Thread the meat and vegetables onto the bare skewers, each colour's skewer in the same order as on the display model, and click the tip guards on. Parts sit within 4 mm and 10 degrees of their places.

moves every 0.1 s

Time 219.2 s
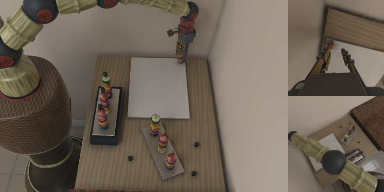C554 R558764510500600499526499403040e471646472

R502506516
R501505510
R500502504
Re502521501
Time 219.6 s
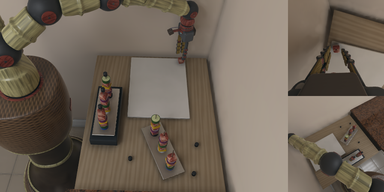C554 R559766516500600499526499403040e471651475

hold
hold
R499505499
R499512499
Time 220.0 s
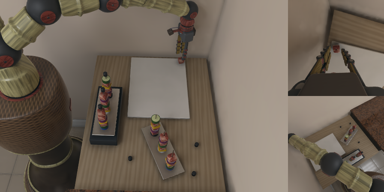C554 R559767516500600500526500403040e471652475

R498516498
R499514499
R499510499
R499507499501500500486
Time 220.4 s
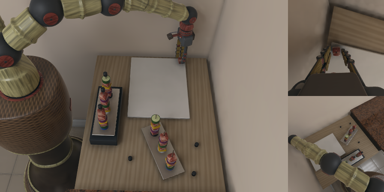C554 R559774516500600500526500403040e472657476

R498503498
R498502498500500500500
hold
hold
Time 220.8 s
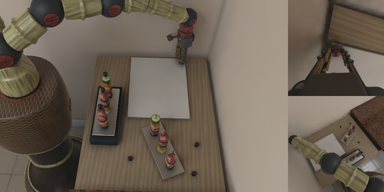C554 R559776516500600500526500403034e473658476

hold
hold
hold
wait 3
R498497497
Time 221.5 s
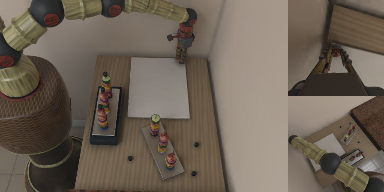C554 R559776516500600500526500403029e473658476

hold
hold
hold
R498489490
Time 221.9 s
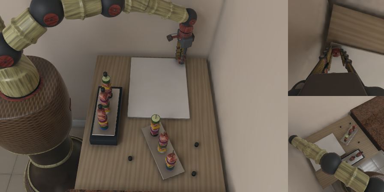C554 R559776515500600500526500403029e472658475

R496480480
R494473466
R491475455
R491476449
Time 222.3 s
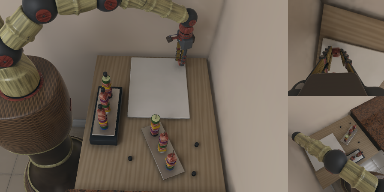C554 R557767503500600500526500403029e470645468

R492478447
R491480447499499500500
R491482448
R491481448499499501500
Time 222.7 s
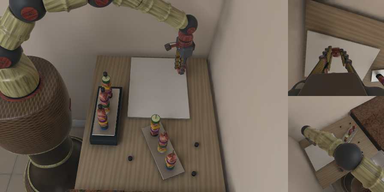C554 R553759481501600500527500404029e466633457

R491481447500499501500
R491481446500498501500
R491482446
R491480447499499500500
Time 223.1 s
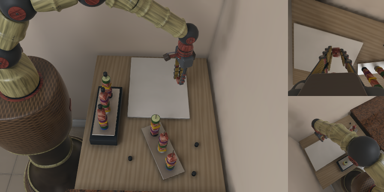C554 R550752459500600501529501404029e462624445

R491481447499499500500
R491481447
R491481447499499500500
R491481447499498500500
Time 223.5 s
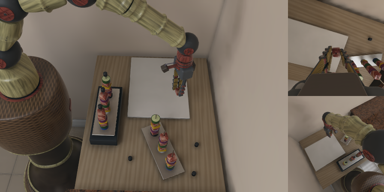C554 R546745437501600500530500405029e458616434

R491481448
R491481448500499501500
R491482448500499501500
R492482447499499500500
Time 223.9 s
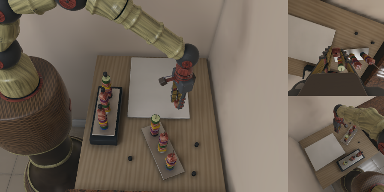C554 R543738416500600501532501405029e454611424

R491483447499498500500
R490486447
R490488447499499500500
R491491448499499500500
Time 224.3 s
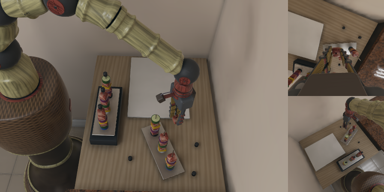C554 R539732393500600501534501406029e450609414

R492494451
R492498456499499500500
R493499461499499500500
R493500469
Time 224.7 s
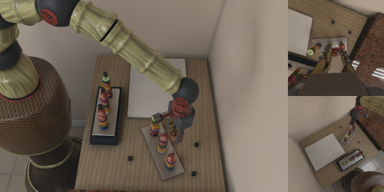C554 R537732374500600501535501406029e450610405

R494500475
R496501482
R497501488
R498501495
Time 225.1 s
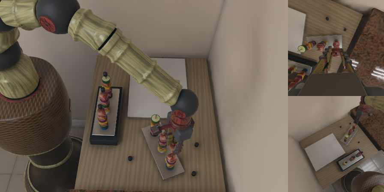C554 R535733365500600501535501406029e450612401

hold
hold
hold
hold
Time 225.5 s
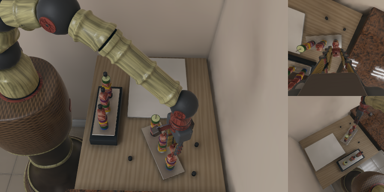C554 R535733365500600500535500406029e450612401

hold
R499498502
R499498503
hold
hold
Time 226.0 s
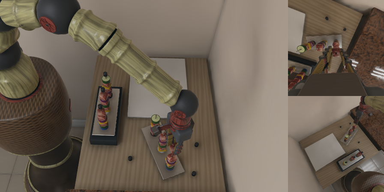C554 R535733365500600500535500406029e450612401

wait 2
R499499501
R499501501
R499502501
R498503501
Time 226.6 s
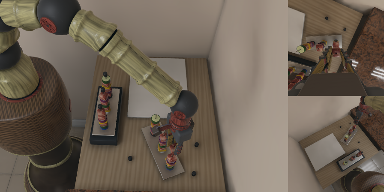C554 R535734365500600500535500406029e450612401

R498503501
R498503501
R499502501
R499502501
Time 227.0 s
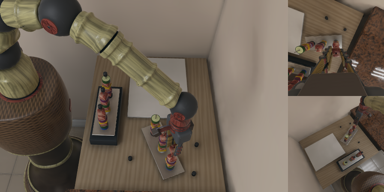C554 R535736365500600500535500406029e451613401

hold
hold
hold
R498508501
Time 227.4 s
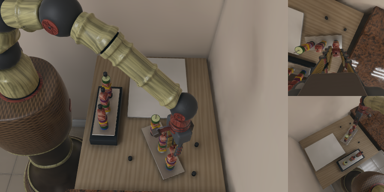C554 R535737365500600500535500406029e451613401

R498519501
R498525501
R499522501
R498516501
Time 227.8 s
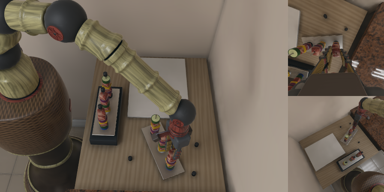C554 R535746365500600500535500406029e454618399

R498510501500500499511
R498504501
hold
Re500515501
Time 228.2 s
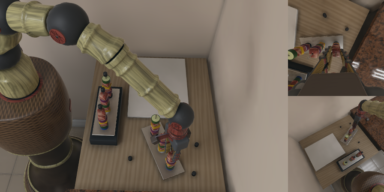C554 R535749365500600500535500406031e454619399

hold
Re501513501
hold
hold
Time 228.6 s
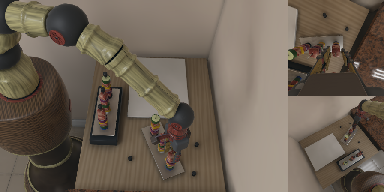C554 R535749365500600500535500406040e454621399

hold
R499485501
R499471501500500500489
R502455500
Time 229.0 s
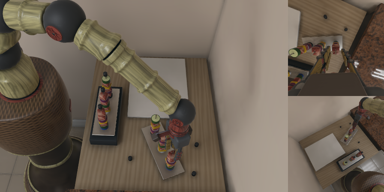C554 R535742365500600500535500406040e452618400

R506453499
R522468493
R536493488
R543518486
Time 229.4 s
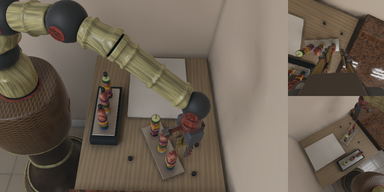C554 R546732361500600501535501406029e455618399

R542531487
R531541491
R520545494499500499500
R510547497
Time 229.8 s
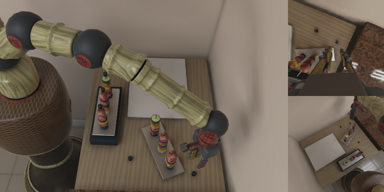C554 R559750357499600501535501406029e468637394

R505545498
R501540499
R500533500
R499523501
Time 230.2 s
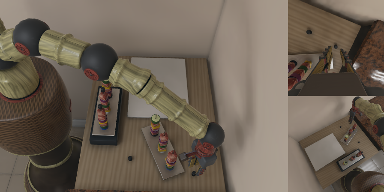C554 R560767357499600500535501406029e472649393

R499515501
R498506501
hold
R498498501
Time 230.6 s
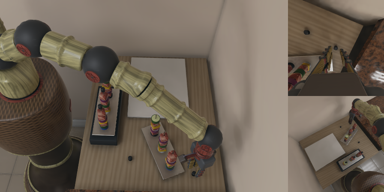C554 R560770357500600500535500406029e472651393

hold
R499500501
R499505501
R499512502
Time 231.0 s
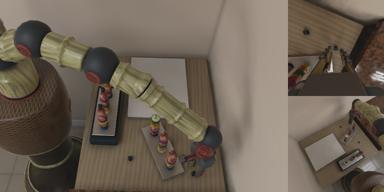C554 R560772357500600500535500406029e473652393

R499515502
R499514501
R499510501
R498506501500500499480
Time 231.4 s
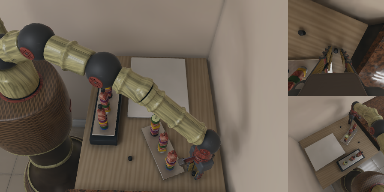C554 R560778357500600500535500406029e474657392

R498503501
Re501518500
R499499500
hold
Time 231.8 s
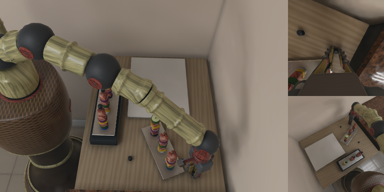C554 R560779357500600500535500406017e473658392

R499498501
hold
hold
hold
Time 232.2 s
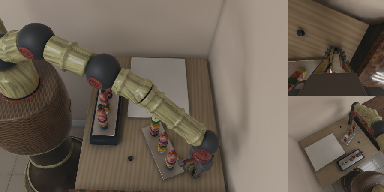C554 R560779357500600500535500406016e473658392

R498485501
R498470501
R499452501
R497445501
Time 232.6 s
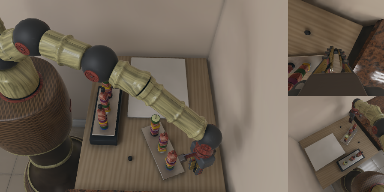C554 R560766357501600500535500406016e472651393

R498440501
R497440501
R496440503
R493442506
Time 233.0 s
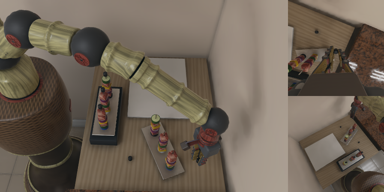C554 R559742358501600500535500406016e467636395

R484450515
R473462524
R463479532
R457494536
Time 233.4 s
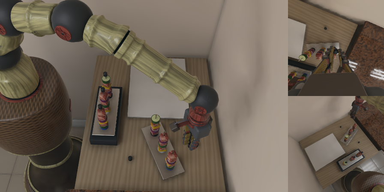C554 R547729368501600500535499406016e457618401

R457504537
R461505534
R467505529
R472505523
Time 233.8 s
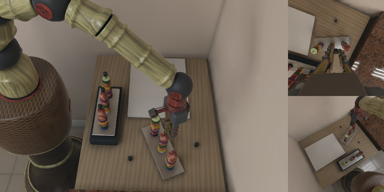C554 R532732381501600500535499406016e446608409

R480504516
R486504511
R493502506
hold
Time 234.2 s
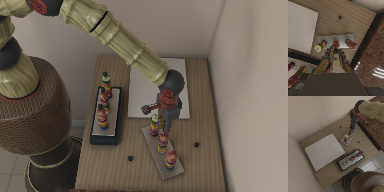C554 R527734385500600500535500406016e443606411

hold
hold
R498499501
R498500501
R499503501
